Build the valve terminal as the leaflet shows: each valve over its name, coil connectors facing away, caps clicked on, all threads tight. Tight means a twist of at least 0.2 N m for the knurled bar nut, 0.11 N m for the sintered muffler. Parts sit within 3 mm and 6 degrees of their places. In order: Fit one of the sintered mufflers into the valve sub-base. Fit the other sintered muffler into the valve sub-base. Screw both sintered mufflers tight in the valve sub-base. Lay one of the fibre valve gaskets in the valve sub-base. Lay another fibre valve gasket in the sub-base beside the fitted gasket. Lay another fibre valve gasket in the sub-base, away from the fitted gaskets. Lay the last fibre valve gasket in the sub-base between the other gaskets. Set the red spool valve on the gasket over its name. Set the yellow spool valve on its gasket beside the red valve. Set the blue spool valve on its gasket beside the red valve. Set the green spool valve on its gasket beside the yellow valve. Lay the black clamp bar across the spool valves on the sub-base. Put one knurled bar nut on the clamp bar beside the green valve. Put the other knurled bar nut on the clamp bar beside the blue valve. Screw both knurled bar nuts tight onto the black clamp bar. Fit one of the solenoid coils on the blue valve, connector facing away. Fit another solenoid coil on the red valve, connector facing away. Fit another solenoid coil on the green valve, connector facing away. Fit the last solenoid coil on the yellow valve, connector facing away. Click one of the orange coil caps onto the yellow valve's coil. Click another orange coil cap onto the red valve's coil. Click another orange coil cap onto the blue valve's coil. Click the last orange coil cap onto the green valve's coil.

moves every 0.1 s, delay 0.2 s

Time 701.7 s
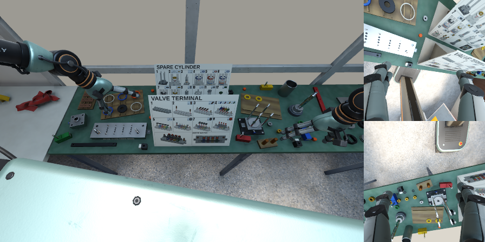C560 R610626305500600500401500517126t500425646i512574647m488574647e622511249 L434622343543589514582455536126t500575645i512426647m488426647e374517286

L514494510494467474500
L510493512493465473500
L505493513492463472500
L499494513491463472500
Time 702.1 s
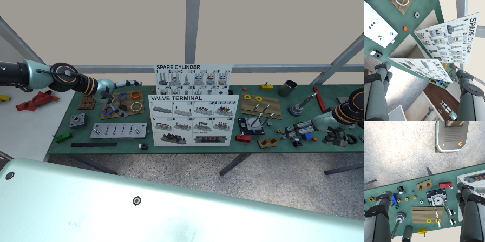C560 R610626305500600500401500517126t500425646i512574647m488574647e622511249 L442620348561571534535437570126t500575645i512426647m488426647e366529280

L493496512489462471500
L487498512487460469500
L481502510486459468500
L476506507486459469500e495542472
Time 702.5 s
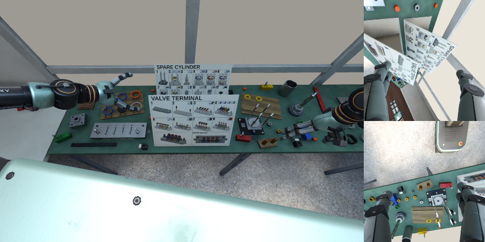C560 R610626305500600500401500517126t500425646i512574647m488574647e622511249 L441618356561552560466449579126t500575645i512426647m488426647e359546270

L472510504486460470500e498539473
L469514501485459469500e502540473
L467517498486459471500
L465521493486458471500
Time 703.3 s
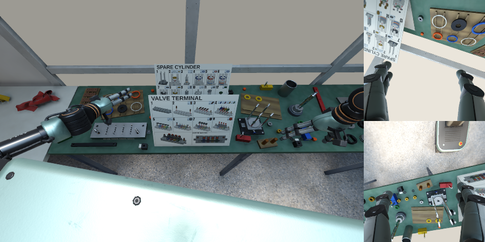C560 R610626305500600500401500517126t500425646i512574647m488574647e622511249 L414632357506553585409538483126t500575645i512426647m488426647e363581247

L487531470485464479500
L495530468485468481500
L502528466485470482500
L508525465484473484500
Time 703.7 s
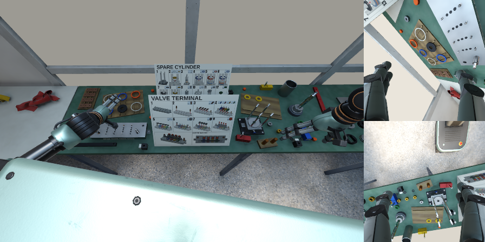C560 R610626305500600500401500517126t500425646i512574647m488574647e621511249 L407646345484572567449553432126t500575645i512426647m488426647e372596240

L514522465484475485500
L518519466485478486500
L521515468485481487500
L522512469485483488500
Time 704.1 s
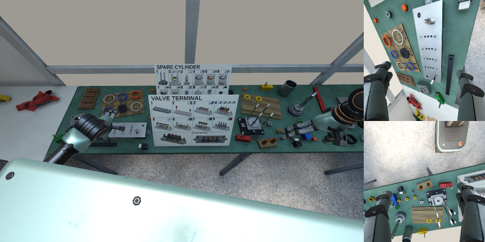C560 R610626305500600500401500517126t500425646i512574647m488574647e621511249 L411657330482589541493541409126t500575645i512426647m488426647e383607236

L522509472487485490500
L521506476488487491500
L521504478489489492500
L518502481490491494500
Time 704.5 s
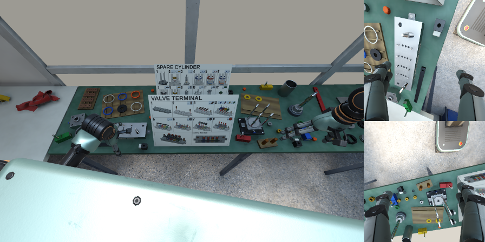C560 R610626305500600500401500517126t500425646i512574647m488574647e621511249 L421663317490598519522520405126t500575645i512426647m488426647e393615235

L515501484492493495500
L512500487493495496500
L508499491495497497500
L505499494497498498500
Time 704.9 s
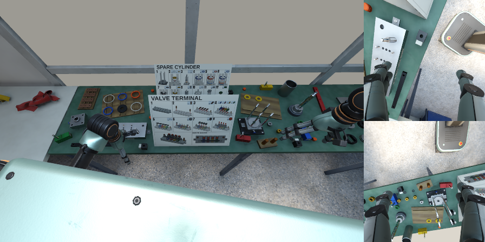C560 R610626305500600500401500517126t500425646i512574647m488574647e621511249 L429664309497600504535505406126t500575645i512426647m488426647e400619234

hold
hold
hold
hold
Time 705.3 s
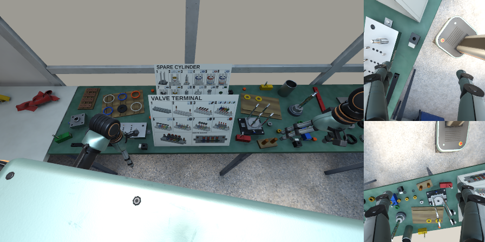C560 R610626305500600500401500517126t500425646i512574647m488574647e621511249 L431664307499600500537500407126t500575645i512426647m488426647e401619234

hold
L499499498
hold
L499499499500500499500
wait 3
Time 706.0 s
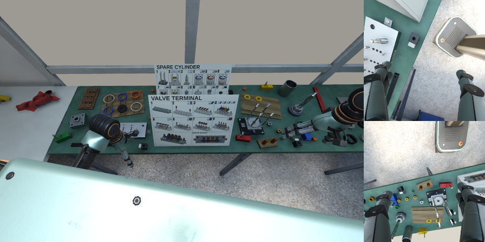C560 R610626305500600500401500517126t500425646i512574647m488574647e621511249 L431664307500600500537500407126t500575645i512426647m488426647e399618235

R500499499
R502498498501501500500
R504498498501502500500
R506498498501503499500
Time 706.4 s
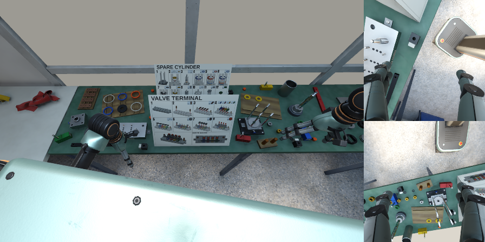C560 R611625305500600501402500518126t500425646i512574647m488574647e622512248 L431664307500600500537500407126t500575645i512426647m488426647e400618235

R509497499501504499500
R511496499501505499500
R513497498502507499500
R515498498502508499500
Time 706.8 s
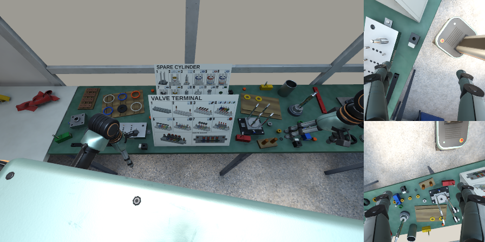C560 R615625305501600502403500523126t500425646i512574647m488574647e624515244 L431664307500600500537500407126t500575645i512426647m488426647e400618235

R517498497502509499500
R518498496502510499500
R518499496503510498500
R518501496503511498500
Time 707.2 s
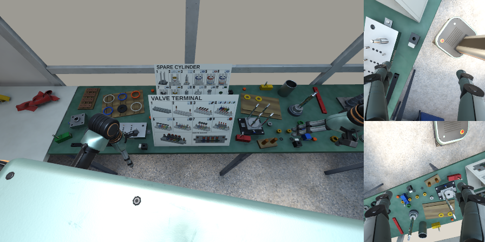C560 R622624305502600505407500536126t500425646i512574647m488574647e629523235 L431664307500600500537500407126t500575645i512426647m488426647e399618235

R519502495502513499500
R519504495502514499500
R517506495502515499500
R516509495502516499500
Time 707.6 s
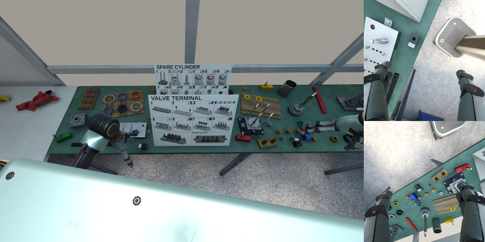C560 R631626303505600508415500553126t500425646i512574647m488574647e633535226 L431664307500600500537500407126t500575645i512426647m488426647e399618235

R514511494502516499500e501545484
R511513495502517500500e499552484
R507514496501517500500
R505516497501517500500
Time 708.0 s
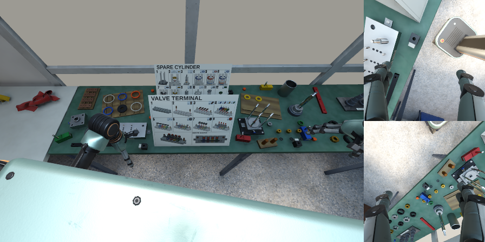C560 R637631302507599509431498572126t500425646i512574647m488574647e633554219 L431664307500600500537500407126t500575645i512426647m488426647e400619235

R501517500501518501500
R499518502501518501500
R495519504501517501500
R492519505501517501500
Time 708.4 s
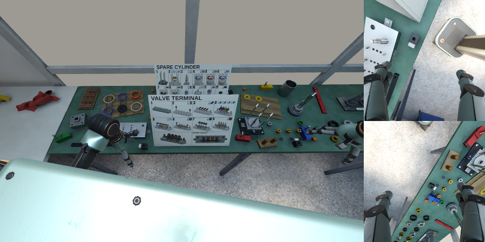C560 R639639302508599508452497588126t500425646i512574647m488574647e629574218 L431664307500600500537500407126t500575645i512426647m488426647e400619235

R488518507500517502500
R485517508500516502500
R483516509499515502500
R482514510499514502500
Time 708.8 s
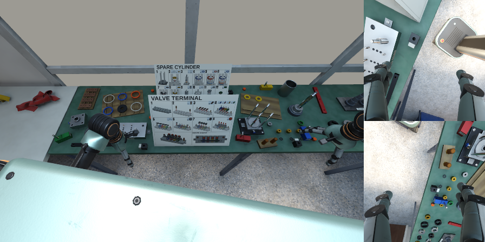C560 R634647305507600506476495597126t500425646i512574647m488574647e621591222 L431664307500600500537500407126t500575645i512426647m488426647e399619235

R480513510499513503500
R478511510499512503500
R479509511499511502500
R479508511499510502500
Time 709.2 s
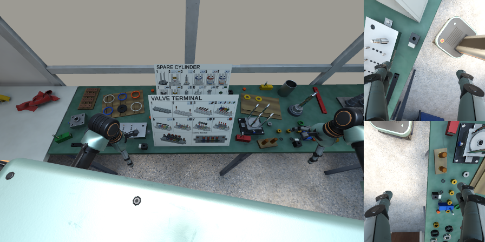C560 R626653309503600503496497600126t500425646i512574647m488574647e612603229 L431664307500600500537500407126t500575645i512426647m488426647e400619235

R481506510499509501500
R482504509499508501500
R484503508499507501500
R487502506499505501500
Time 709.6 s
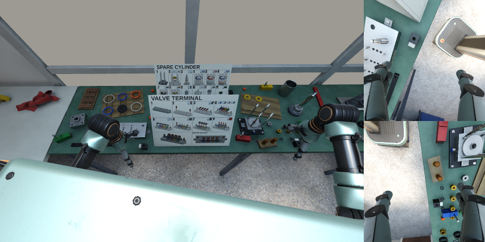C560 R618657314501600501510498599126t500425646i512574647m488574647e603610236 L431664307500600500537500407126t500575645i512426647m488426647e400619235

R490501504499504501500
R492500503500503501500
R495500502
hold
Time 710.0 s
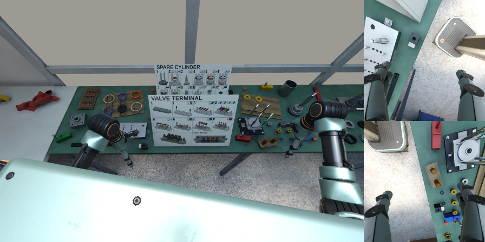C560 R613658317500600500517500599126t500425646i512574647m488574647e599613240 L431664307500600500537500407126t500575645i512426647m488426647e400618235

R499499499500500500500
hold
hold
R500499499
hold
hold
R500498498
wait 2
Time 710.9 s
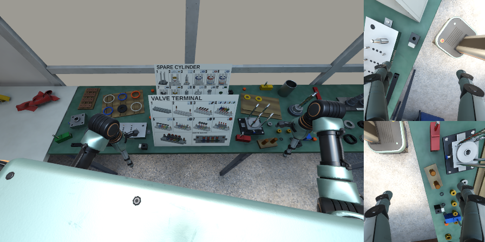C560 R613658317500600500517500599126t500425646i512574647m488574647e598613240 L431664307500600500537500407126t500575645i512426647m488426647e400618235

hold
R504507504t500507500i500494500m500494500
R509515509t500512500i500488500m500488500
R513521514501500499500t500511500i500489500m500489500
R515526517t500509499i500490499m500490499
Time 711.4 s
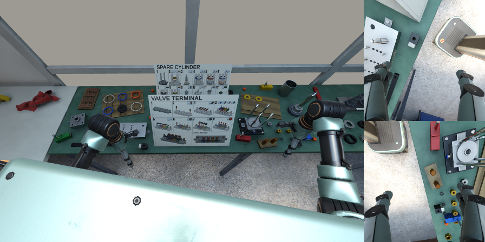C560 R614660318500600500517500599124t500429646i512570647m488570647e597613242 L431664307500600500537500407126t500575645i512426647m488426647e400619235

R513522515t500507500i500489500m500489500
R510517512502500499500t500506500i500489500m500489500
R505508506t500506500i500488500m500488500
R501502500t500506500i500489500m500489500
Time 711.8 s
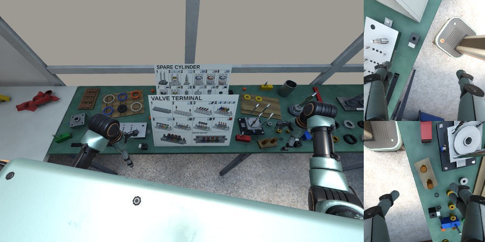C560 R620670325500600501517499599097t500441646i512555647m488555647e595613249 L431664307500600500537500407126t500575645i512426647m488426647e400618234

R500499498500500500500t500507500i500489500m500489500
Rt500508500i500488500m500488500
Rt500509500i500488500m500488500
Rt500509500i500488500m500488500
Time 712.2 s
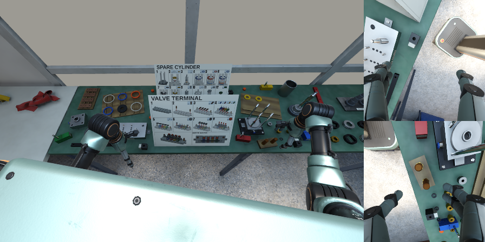C560 R621671326501600502517498599076t500449646i512542647m488542647e595613250 L431664307500600500537500407126t500575645i512426647m488426647e400618235

Rt500509500i500488500m500488500
Rt500509500i500489500m500489500
Rt500512500i500494500m500494500
Rt500512500i500496500m500496500
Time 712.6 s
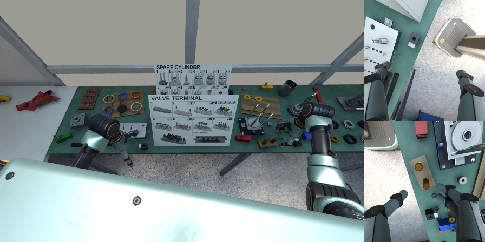C560 R621671326501600502517498599051t500460646i512528647m488528647e594613250 L431664307500600500537500407126t500575645i512426647m488426647e400618234

Rt500512500
Rt500505498i500494498m500494498
Rt500516494i500486495m500486495
Rt500503500i500501500m500501500
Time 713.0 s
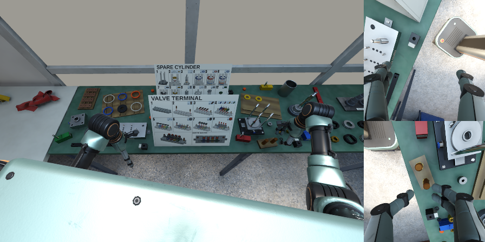C560 R621671326501600502517498599032t500474646i512522647m488522647e594613250 L431664307500600500537500407126t500575645i512426647m488426647e400618235

hold
hold
R500505501t500498501i500503501m500503501
R500514502
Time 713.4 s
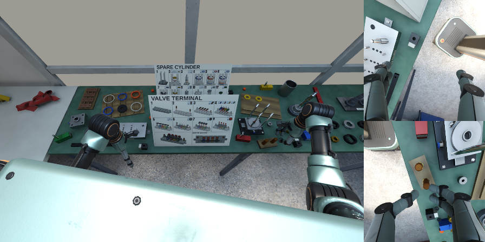C560 R621671326501600502517498599025t500478645i512520646m488520646e594613250 L431664307500600500537500407126t500575645i512426647m488426647e400618235

R500520502
R500522501501500500500t500501500i500499500m500499500
R500517500t500505500i500495500m500495500
R499509499
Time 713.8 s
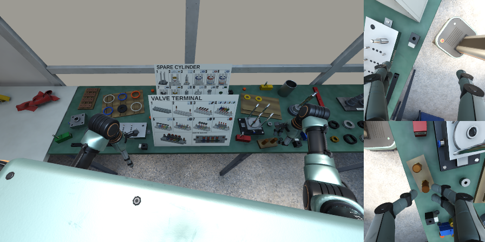C560 R621678327500600502517498599027t500477645i512522647m488522647e592613252 L431664307500600500537500407126t500575645i512426647m488426647e400618235

R500502499t500505500i500495500m500495500
R500500499t500505500i500495500m500495500
Rt500505500i500495500m500495500
Rt500505500i500495500m500495500
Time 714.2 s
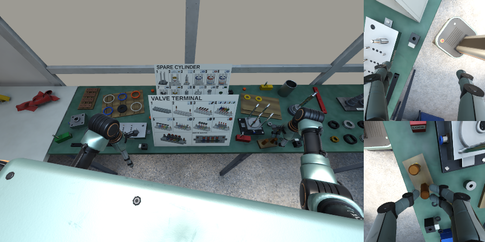C560 R621682327500600502517498599017t500483645i512517647m488517647e592614252 L431664307500600500537500407126t500575645i512426647m488426647e400618235

Rt500501500i500495500m500495500 Lt500499500i500501500m500501500
R499495499t500502499i500499499m500499499 L498499489t500491500i500509500m500509500
R499490499t500511495i500493497m500493497 L496499474501500501500t500488500i500512500m500512500
R500486498t500520490i500487494m500487494 L494500464t500489500i500511500m500511500
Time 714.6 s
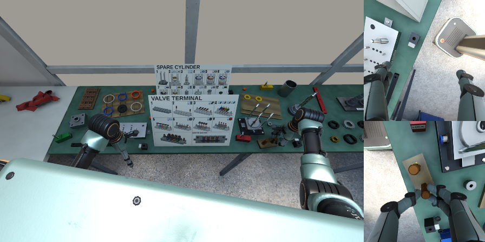C560 R621682327500600502517498599011t500485646i512513647m488513647e592614252 L431664306500600500537500407126t500574646i512427647m488427647e398618233

R500484497t500523488i500483492m500482492 L493500463502500500500t500492500i500511500m500511500
R499488498 L495499473501500500500t500493500i500511500m500511500
R499494500m500482492 Lt500494500i500511500m500511500
Lt500494500i500511500m500511500
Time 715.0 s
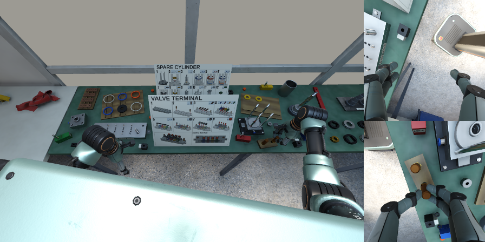C560 R621677327500600502517497599007t500488644i512512646m488513646e593613251 L428664293499600502537502407101t500560646i512442647m488442647e388608222

L500500501t500494500i500511500m500511500
Lt500493500i500511500m500511500
Lt500492500i500511500m500511500
Lt500491500i500512500m500512500
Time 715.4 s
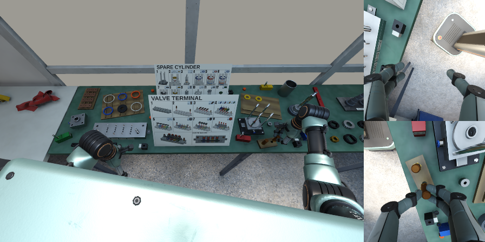C560 R621676327500600502517498599007t500488644i512512646m488512646e593613251 L428664292499600502537502407080t500553646i512456647m488456647e388607222

R500498498 L499499497t500491500i500512500m500512500
R500498498 Lt500491500i500512500m500512500
Lt500490500i500507500m500507500
Lt500489500i500506500m500506500
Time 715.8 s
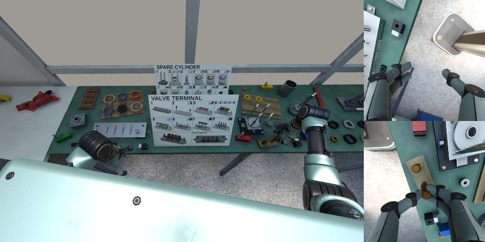C560 R621676327500600502517498599007t500488644i512512646m488512646e593613251 L428664291499600502537502407056t500543646i512469647m488469647e388607222

Lt500488500i500504500m500504500
Lt500493499i500502499m500502499
Lt500488496i500511497m500511497
Lt500495500i500501500m500501500 B500499496
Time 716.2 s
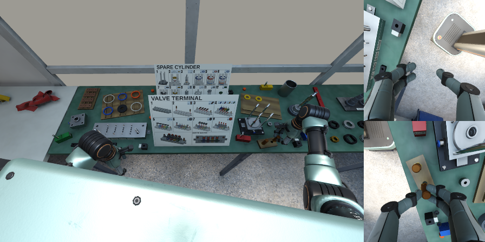C560 R621676327500600502517498599007t500488644i512512646m488512646e593613251 L428664291499600502537502407036t500530646i512477647m488477647e388607222

Lt500489497i500507498m500507498 B500497487
Lt500500501i500496501m500496501 B500493475
B499490463
R502500499 Lt500504502 B499487452
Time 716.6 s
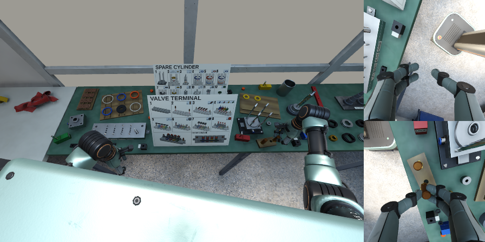C560 R621676327501600502517498599007t500488644i512512646m488512646e595613250 L428664291499600502537502407020t500520644i512482645m488482645e389607223

B499485443
B499483435
B498482428
B498481424
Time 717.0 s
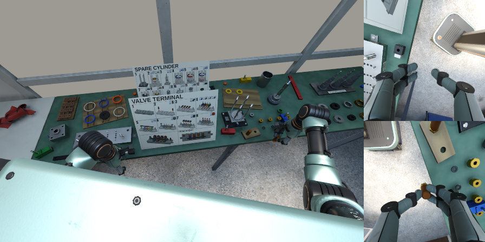C560 R621676327501600502517498599007t500488644i512512646m488512646e595613248 L428664291499600502537502407028t500523645i512478646m488478646e389607224

B498480422
B498480421
Rt500520490m500481491 B498480422
B498481427
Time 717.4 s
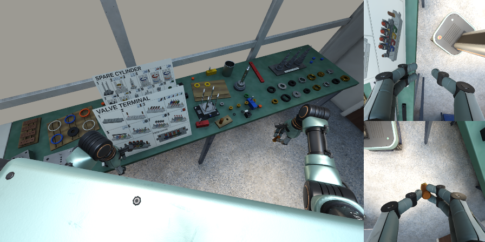C560 R621676327500600502517498599007t500488644i512512646m488512646e595613247 L428664291499600502537502407028t500523646i512478646m488478646e389607225

B498482433
B498484440
B499487448
B499490457
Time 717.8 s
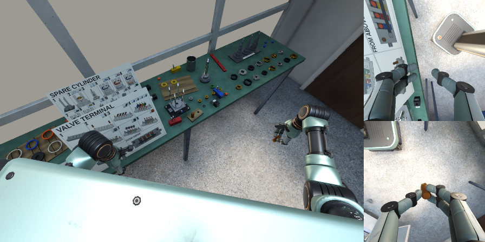C560 R621676327500600502517498599006t500488644i512512646m488512646e594613248 L428664291499600502537502407028t500523646i512478646m488478646e388607224

B500492468
B500495480
B500498492
hold
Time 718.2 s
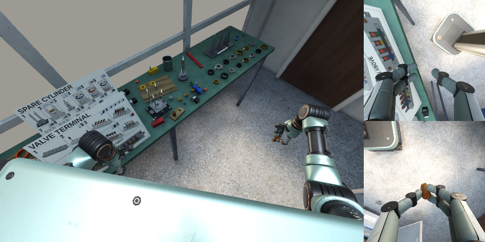C560 R621676327500600502517498599006t500488644i512512646m488512646e593613251 L428664291499600502537502407028t500523646i512478646m488478646e387607223

hold
hold
hold
hold
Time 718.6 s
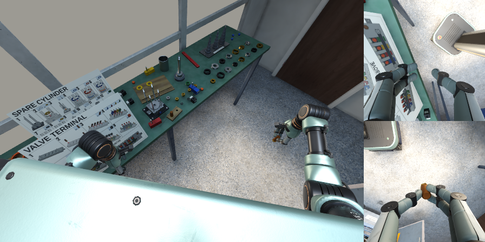C560 R621676327500600502517498599006t500488644i512512646m488512646e593613251 L428664291499600502537502407028t500523646i512478646m488478646e388607222

L508501512
L516502526
L525503539
L530504547
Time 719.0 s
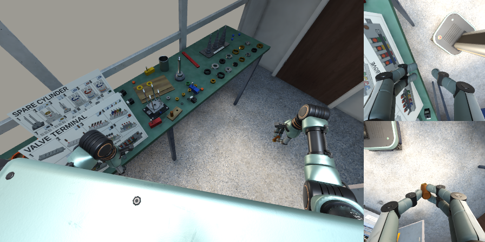C560 R621676327501600502517498599006t500488644i512512646m488512646e593613251 L430664295499600502537502407028t500523646i512478646m488478646e399615224

L534504551
L533504550
L531504549
L531504549
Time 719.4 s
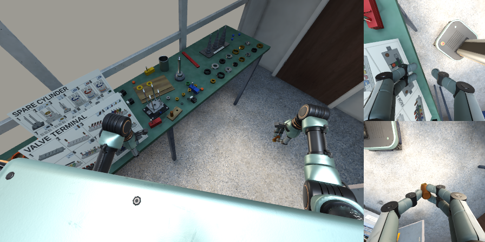C560 R621676327500600502517498599006t500488644i512512646m488512646e593613251 L443666315499600501537501407028t500523646i512478646m488478646e430628242

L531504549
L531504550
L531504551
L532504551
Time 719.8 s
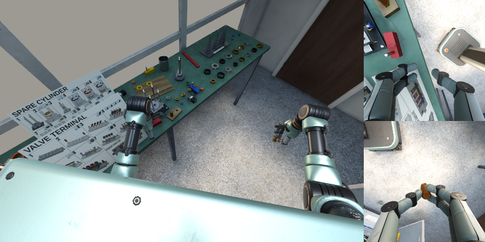C560 R621676327500600502517498599006t500488644i512512646m488512646e593613251 L457668337499600501537501407028t500523646i512478646m488478646e447626262

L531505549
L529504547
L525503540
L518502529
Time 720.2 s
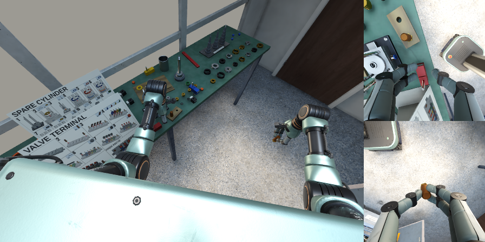C560 R621676327500600502517498599006t500488644i512512646m488512646e593613250 L471671359499600501537501407028t500523646i512478646m488478646e455616283

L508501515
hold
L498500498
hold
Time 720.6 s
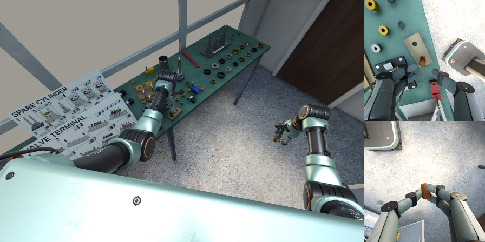C560 R621676326500600502517498599006t500488644i512512646m488512646e593613250 L478671370499600501537502407028t500523646i512478646m488478646e457610291

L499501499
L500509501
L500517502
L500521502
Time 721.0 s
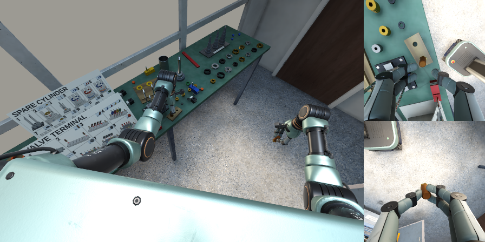C560 R621676327500600502517498599006t500488644i512512646m488512646e593613250 L478672370499600502537502407028t500523646i512478646m488478646e458610292

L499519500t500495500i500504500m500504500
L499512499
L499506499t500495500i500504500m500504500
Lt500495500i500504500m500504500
